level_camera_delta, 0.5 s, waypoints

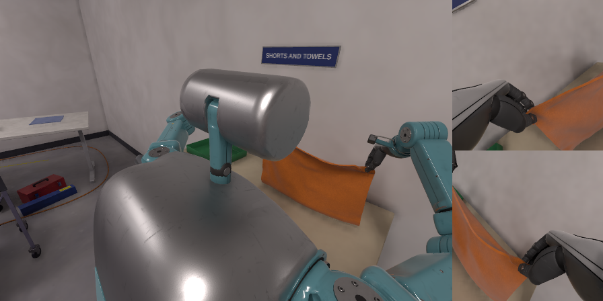R 493 341 603, -12 97 20, 48 -11 87, 0, tips 18 43 122, 19 59 125, 3 56 124. L 201 331 910, 21 97 -9, -76 10 -65, 0, tips 16 -42 123, 25 -54 125, 5 -51 124. Base. Camera 1438, 1 42 91, 100 -2 0

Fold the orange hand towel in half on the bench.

R473517474499500501500t500520490i501481492m501493496 L473517474499500500500t502475488i495518491m500507496 B500500500
